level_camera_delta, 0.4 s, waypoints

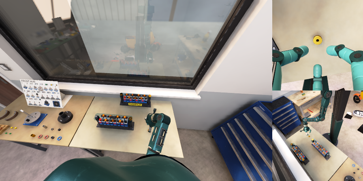R 122 757 314, 0 100 0, 65 0 -76, 41, tips 0 -29 152, 25 14 152, -25 15 153. Base. Head 34 46. Camera 1716, 0 72 70, 100 0 0

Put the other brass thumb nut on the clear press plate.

R500573500500500500501t500500500i500500500m500500500 B500500500
